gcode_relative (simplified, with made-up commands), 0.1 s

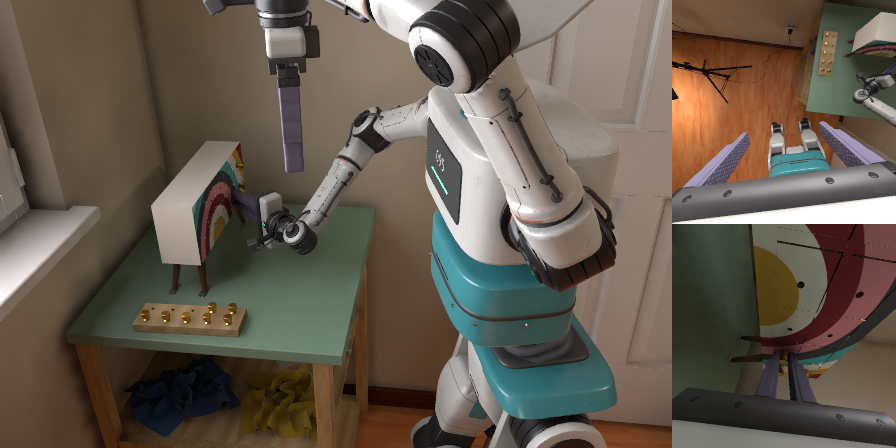R 505 -575 888, 56 -83 0, 1 0 100, 16. L 371 28 1275, 0 0 -100, 0 -100 0, 128. Base. Camera 386 891 1630, -7 -87 -49, -99 10 -4

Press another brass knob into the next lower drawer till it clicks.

T1 G91 G1 X-3.1 Y-0.7 Z-0.9 A0.0 B0.2 C-0.4 S30.7
